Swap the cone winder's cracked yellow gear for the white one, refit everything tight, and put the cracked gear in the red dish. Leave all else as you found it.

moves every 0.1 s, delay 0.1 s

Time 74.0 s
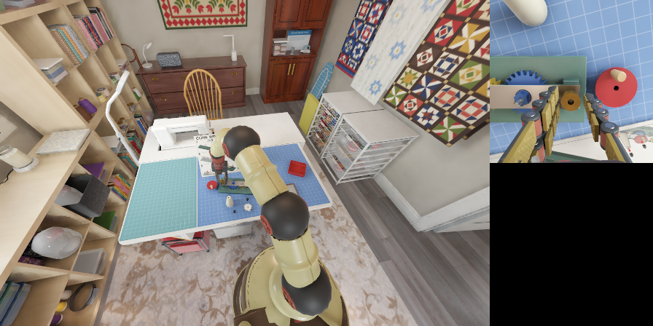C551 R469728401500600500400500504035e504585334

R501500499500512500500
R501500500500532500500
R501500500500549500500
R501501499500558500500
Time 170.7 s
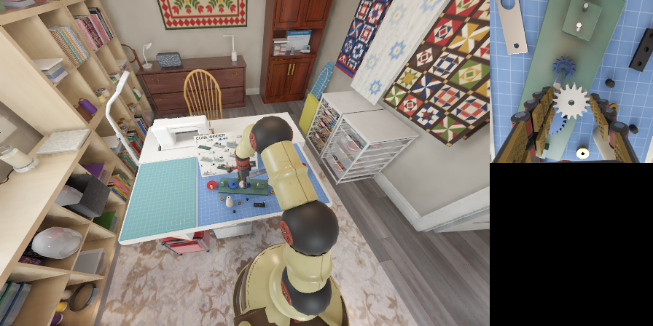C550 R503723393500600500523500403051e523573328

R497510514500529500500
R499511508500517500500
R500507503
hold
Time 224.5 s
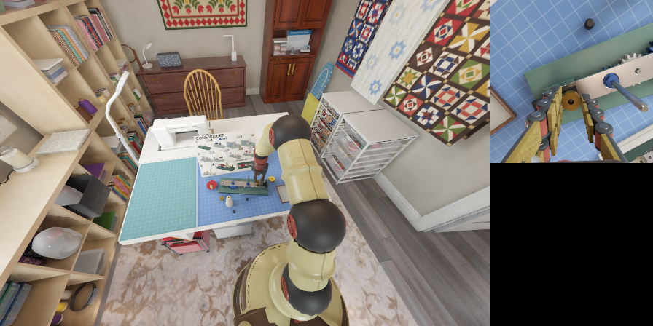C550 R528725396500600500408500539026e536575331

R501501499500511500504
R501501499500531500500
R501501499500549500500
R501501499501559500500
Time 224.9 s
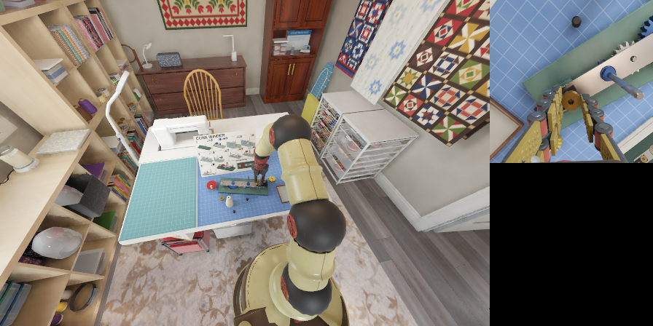C550 R528725396500600500422500563026e536575332

R501501499501562500500
R501501499500563500500
R501501499500563500500
R501501498500563500500
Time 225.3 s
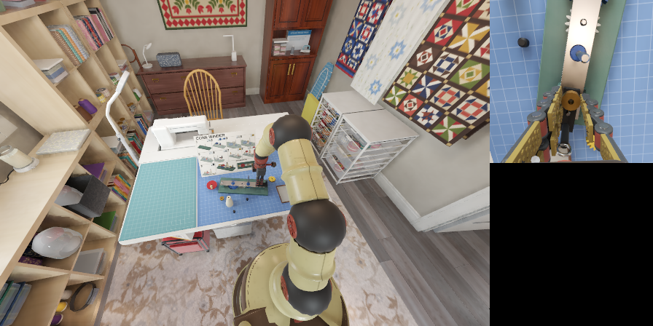C550 R528725396500600500499500600025e536575331

R501501498500563500500
R501501498500564500500
R501501498500564500500
R501501498500563500500
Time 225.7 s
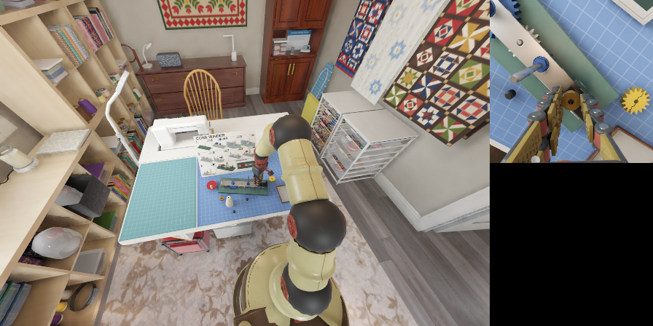C551 R528725396500600500577500563025e536575331

R501501498500563500500
R501501498500563500500
R501501498500563500500
R500501498500563500500
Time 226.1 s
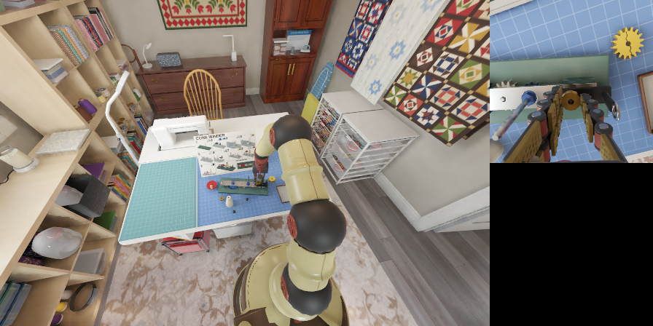C551 R529725396500600500598500480025e536575331

R500501498500564500500
R500501498500564499500
R500501498500563499500
R500501498500563500500
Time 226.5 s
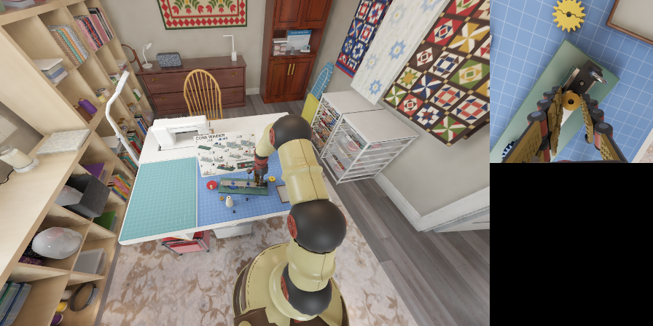C550 R528726396500600500545500411025e536575331

R500501498500563500500
R500501498500563500500
R500501498501561500500
R500501498501558500500
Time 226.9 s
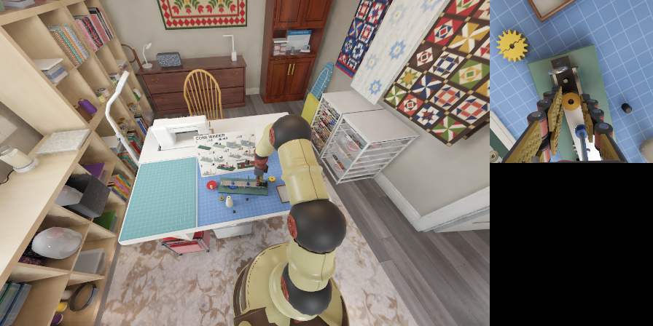C551 R528726396500600500459500409025e536575331

R500501498500544500500
R500501498500523500500
hold
hold
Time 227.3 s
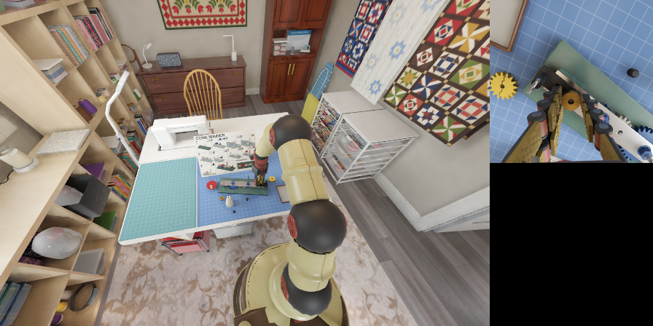C551 R528726396500600500420500440025e536575331

hold
R500500498500499500515
R500500498500499500510
hold
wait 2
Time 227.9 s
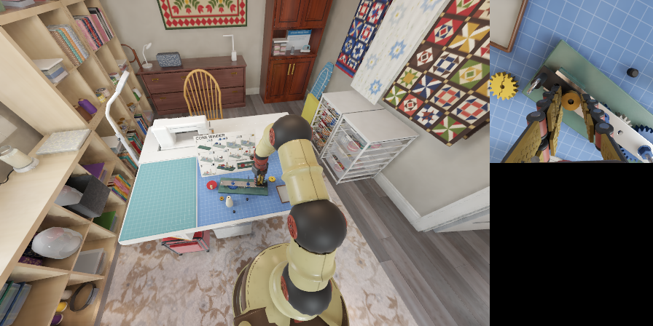C551 R528726395500600500420500440029e536575331

hold
R501501501500489500500
R501501500500468500500
R501501499500451500500
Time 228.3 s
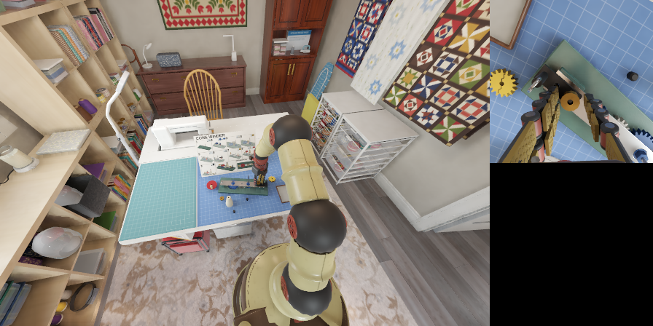C550 R528726396500600500427500432035e536575331

R501500499500441500500
R501500499500438500500
R501500499500437500500
R501501499500437500500
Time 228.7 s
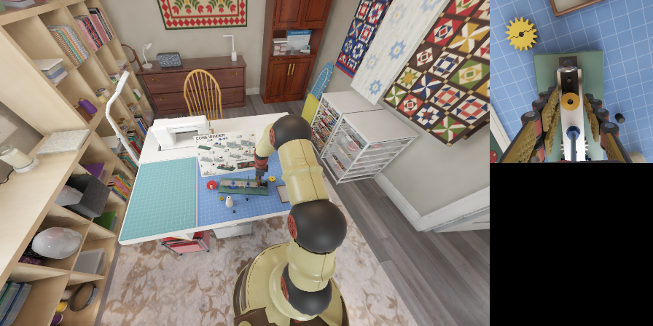C550 R528726395500600500501500400035e536575331

R501501500499437500500
R501501500499437500500
R500500500500437500500
R500500499500437500500
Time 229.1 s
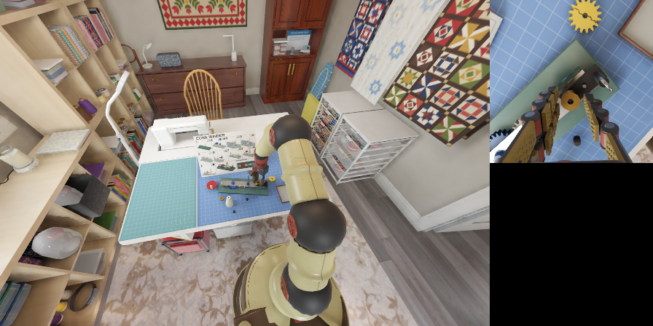C550 R529726396500600500578500438035e536575332

R501500499500437500500
R501501499500437500500
R501501500500437500500
R500500500500437500500
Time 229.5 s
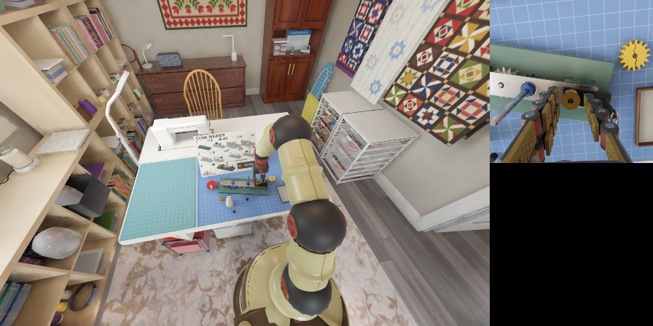C550 R529726396500600500598500522035e536575331

R500500500499437500500
R500500499499437500500
R500501499500436500500
R500501499500436501500
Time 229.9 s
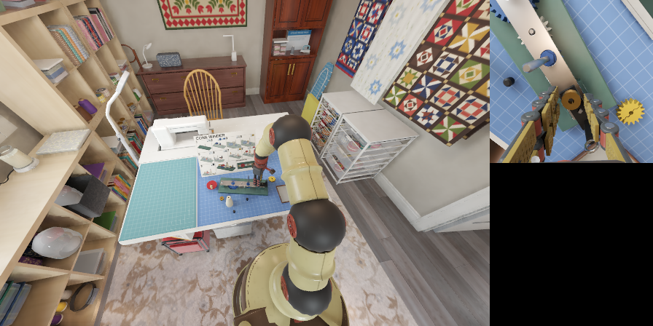C550 R529726396500600499544500590035e536575332

R500501499500437500500
R500500499500437500500
R500500499500437500500
R500500499500439500500
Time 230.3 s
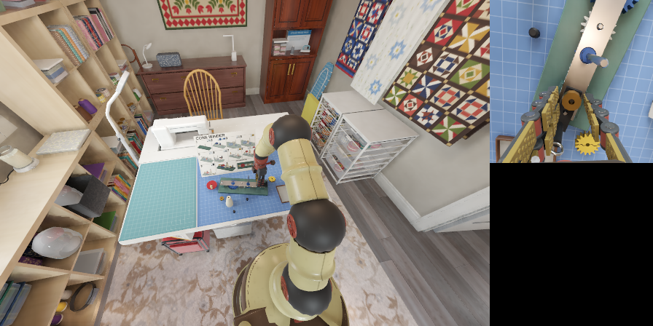C550 R528726396500600500457500590035e536575332

R500501499500443500500
R500501499500457500500
R500500499500478500500
hold
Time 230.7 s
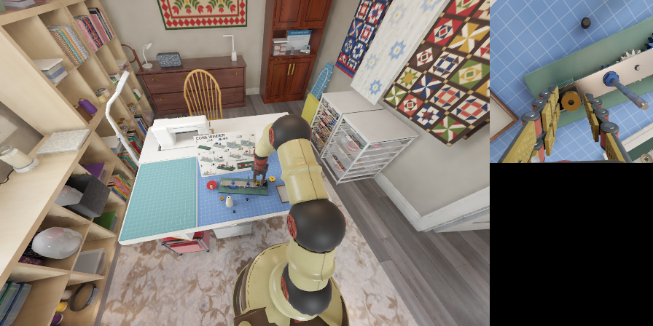C550 R528726396501600500409501541035e536575332

R501500499500499501500
hold
hold
hold
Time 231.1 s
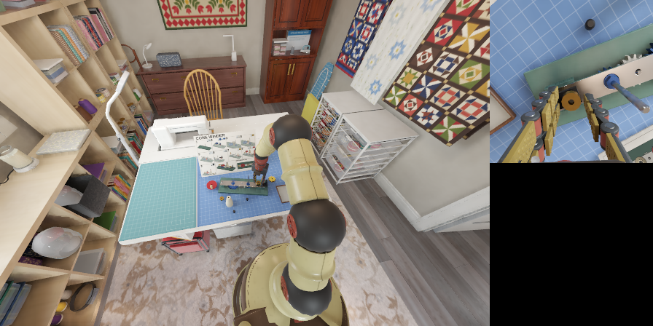C550 R528726396500600500408500539035e536575332

R500501499500501500486
hold
R500500499500500500500
hold
hold
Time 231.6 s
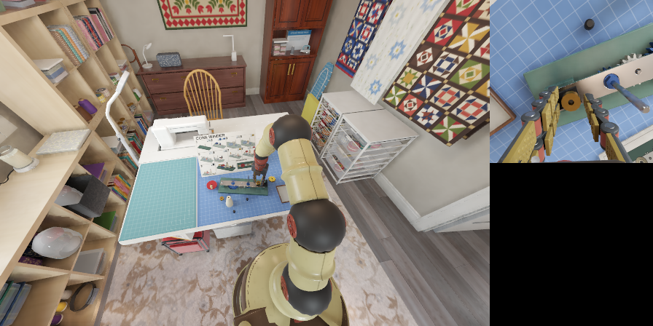C550 R528726396500600500408500539034e536575332

hold
R500501500
hold
R500501500500511500494
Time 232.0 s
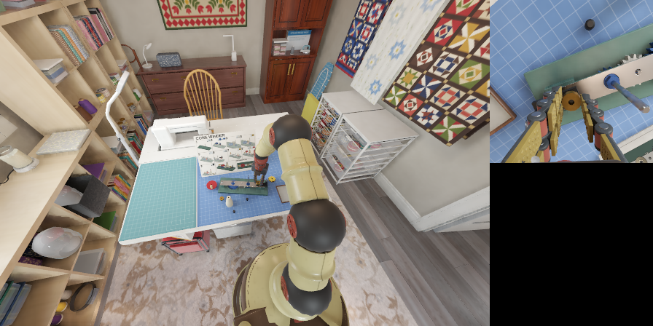C550 R528726396500600500408500539025e536575332

R500501500500532500500
R501501500500549500500
R501501500501559500500
R501501500501562499500
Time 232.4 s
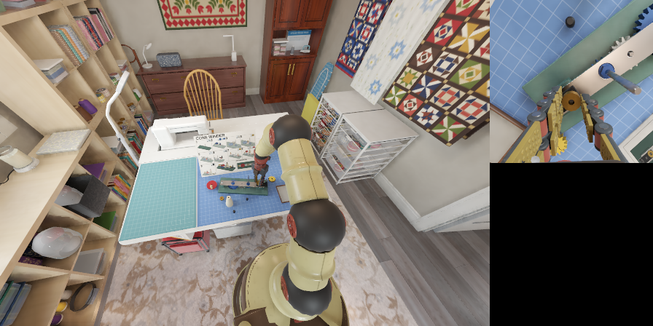C550 R528726396500600499429500571025e536575332

R501501500500564499500
R502501499500563500500
R502501499500563500500
R502501499500563500500
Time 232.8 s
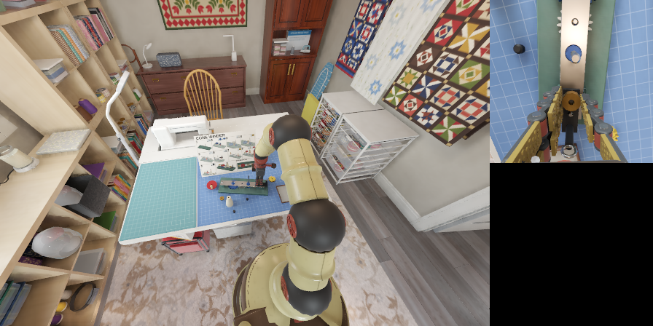C550 R528726396500600500510500600025e536575332

R502501498500564500500
R502501498500564500500
R502501498500563500500
R502501497500563500500
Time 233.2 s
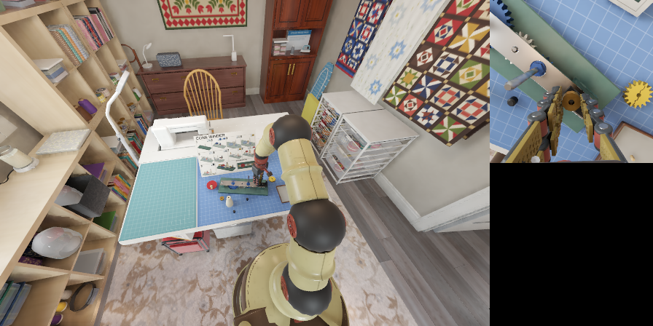C551 R528726396500600500584500554025e536575332

R502501497500563499500
R501501497500564499500
R501501497500564500500
R501501497500563500500
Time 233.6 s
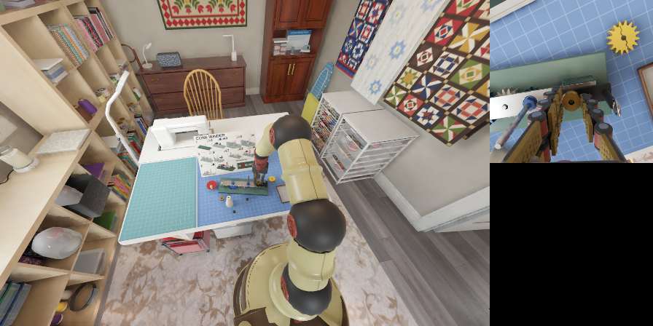C551 R529726396500600500595500469025e536575331

R500501497500563500500
R500501497500563500500
R500501497500563500500
R499501497500563500500
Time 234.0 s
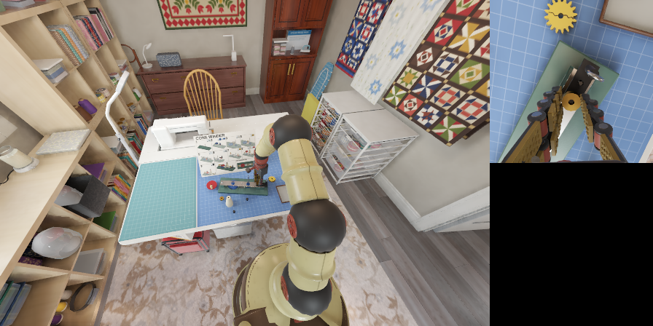C551 R528726396500600500535500406025e536575331

R499501498500564500500
R499501498500562500500
R499501498500558500500
R499501498500543500500
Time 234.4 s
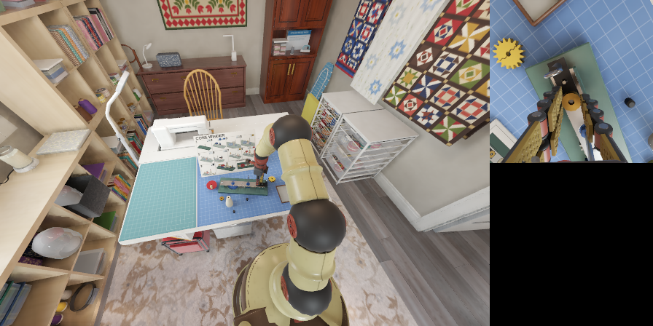C550 R528726396500600500449500414025e536575332

R499501499500522500500
hold
hold
hold
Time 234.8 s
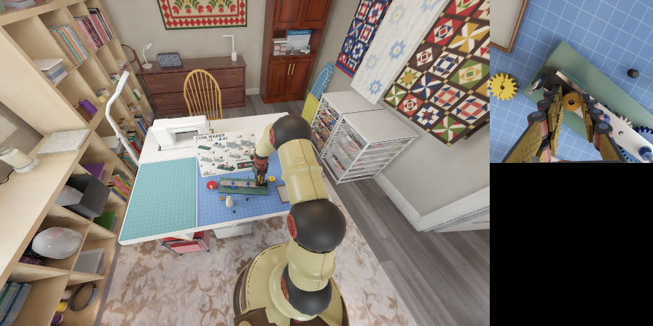C550 R528726396500600500420500440025e536575332

R499501499500500500514
R499501499500500500510
hold
hold
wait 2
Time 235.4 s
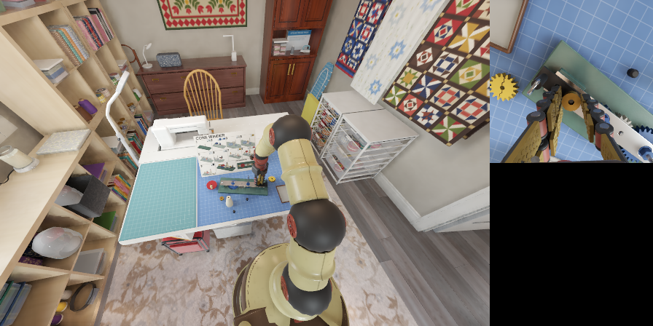C550 R528726396500600500420500440029e536575332

hold
hold
R501500498500488500500
R501500499500468500500
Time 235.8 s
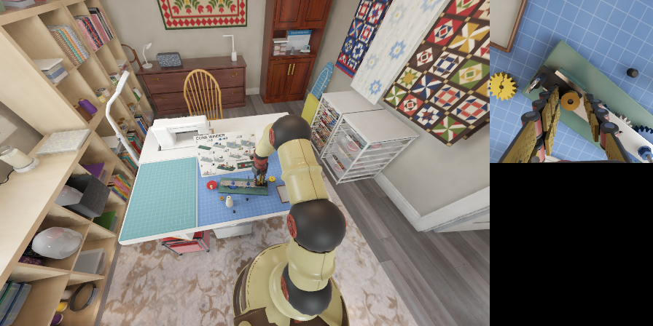C550 R528726396500600499420500439035e536575332

R501500499500451500500
R501501499500442500500
R501501499500438500500
R501501499500437500500
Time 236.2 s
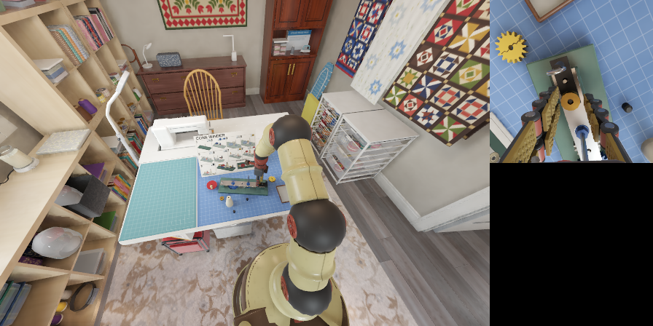C550 R528726395500600500478500402035e536575332

R501500499500437501500
R501500499500437501500
R501500500500436500500
R501501500500436500500
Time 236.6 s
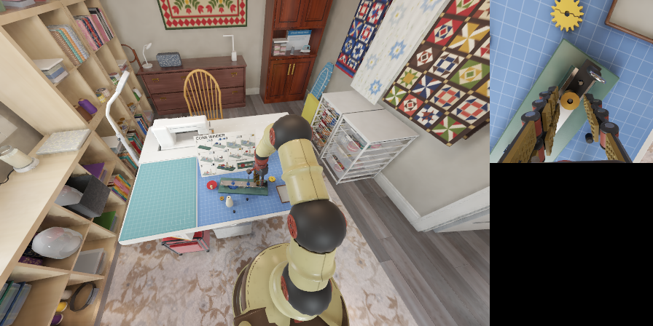C550 R529726395500600500562500422035e536575331

R500501500500437500500
R500500499500437500500
R500500499500437500500
R501500499500437500500
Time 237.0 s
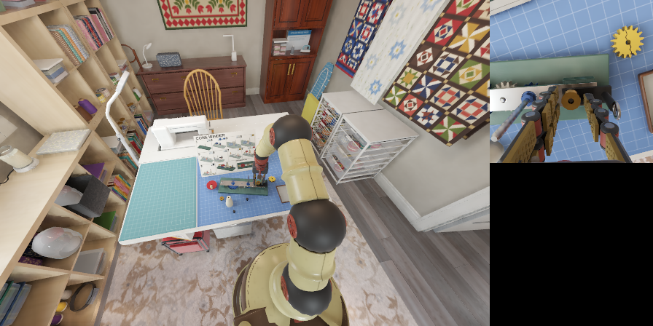C550 R528726396500600500600500500035e536575331

R501501500500437500500
R500501500500437500500
R500501500500437500500
R500500499500437500500
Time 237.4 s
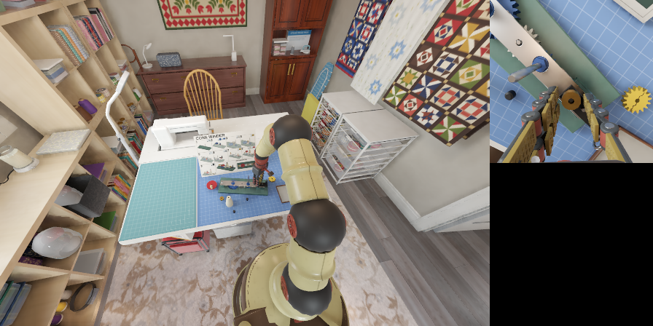C550 R528726396500600500562500578035e536575332

R500500499500437500500
R500500499500437500500
R500501499500437500500
R500501499500437500500
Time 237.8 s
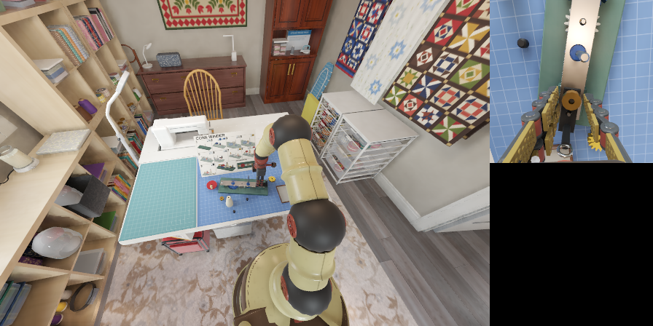C550 R528726396500600500478500598035e536575332

R500501499500439500500
R500500499500442500500
R500500499500456500500
R500500499500478500500
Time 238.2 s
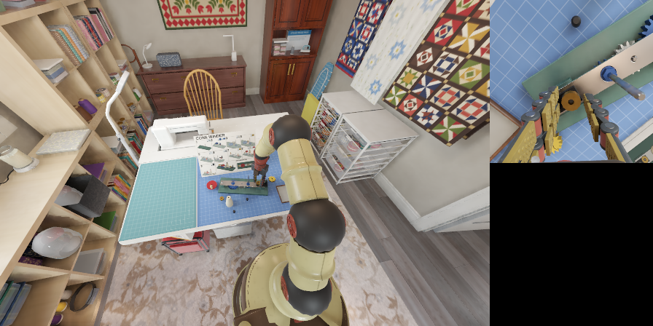C550 R528726396500600500413500549035e536575332

R501501499500494500500
hold
hold
R500500499500500500486
hold
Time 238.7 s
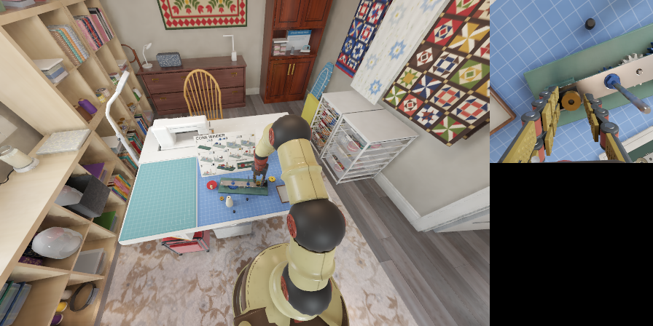C550 R528726396500600500408501539035e536575332

hold
hold
hold
hold
hold
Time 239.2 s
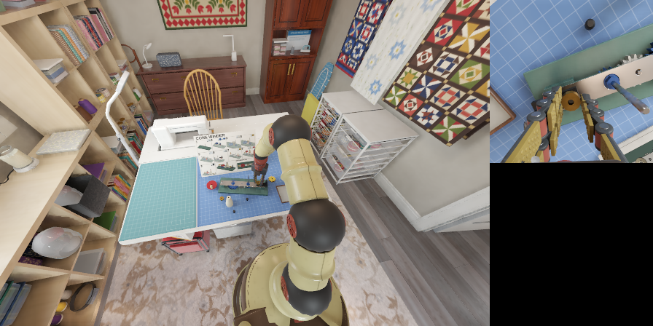C550 R528726396500600500408501539026e536575332

hold
R501500499500500500494
hold
R501500499500512500500
R501501499501532500500
R501501499501549500500
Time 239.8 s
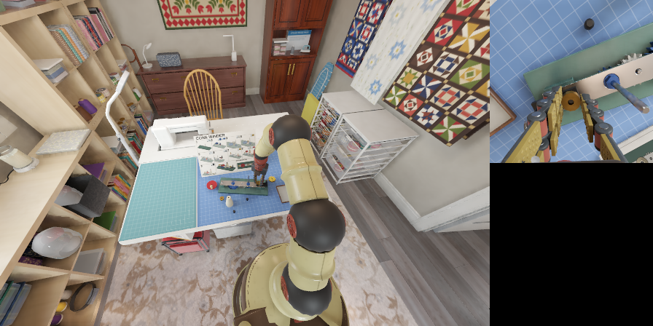C551 R528726396500600499410501544025e536575332

R501501500500558500500
R501501499500562500500
R502501499500563500500
R502501499500563500500
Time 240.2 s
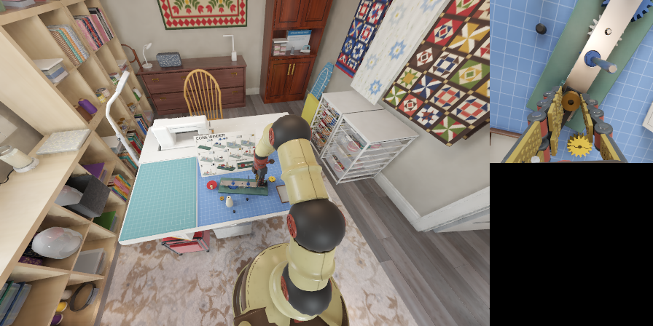C550 R528726396500600500466500594025e536575332

R502500498501563500500
R502500498501563500500
R502501498500564500500
R502501498500564500500
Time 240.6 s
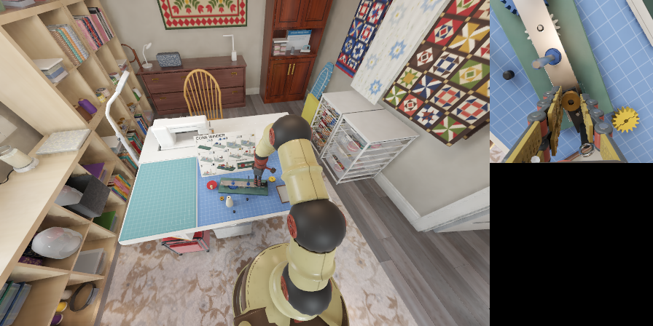C551 R529726396500600500552500586025e536575331

R501501498500563500500
R501501497500563500500
R501501497500563500500
R501501497500563500500
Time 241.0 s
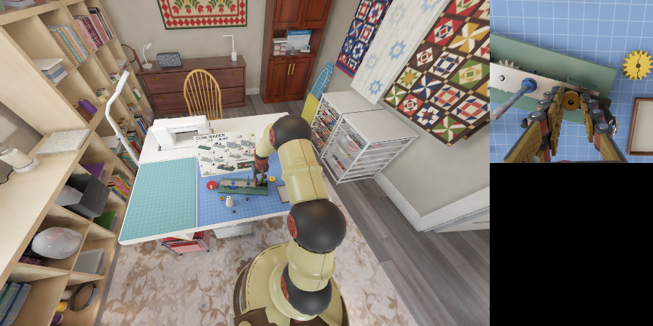C551 R529726396500600500599500513025e536575331

R500501497500563500500
R500501497500563500500
R500501497500563500500
R500501498500563501500
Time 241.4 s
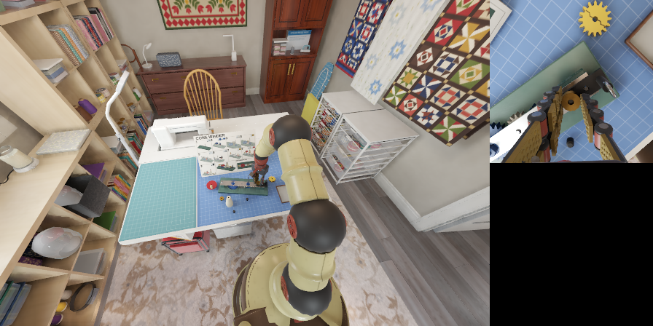C551 R529726396501600500572500431025e536575331

R500501498500564501500
R499501498500564500500
R499501498500563500500
R499501499500561500500
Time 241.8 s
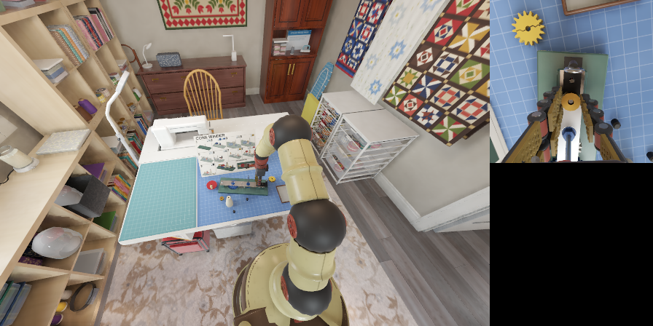C551 R528726396500600500490500400025e536575332

R499501499501558500500
R500501499501543500500
R500500499500522500500
hold
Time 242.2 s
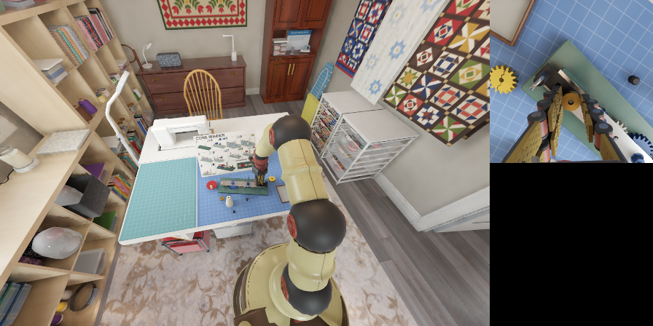C550 R528726396500600500424500435025e536575332

hold
hold
R500500499500500500515
R500500499500500500510
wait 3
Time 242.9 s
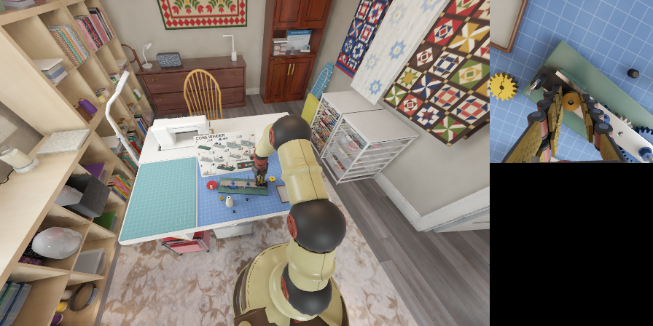C551 R528726395500600500420500440025e536575332

hold
hold
hold
R501501499500489500500
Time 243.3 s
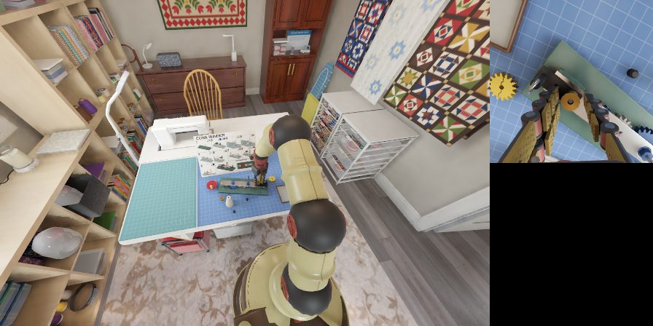C550 R528726396500600500420500440035e536575332

R501501499500468500500
R501501499500451500500
R500500499500441500500
R500500499500438501500
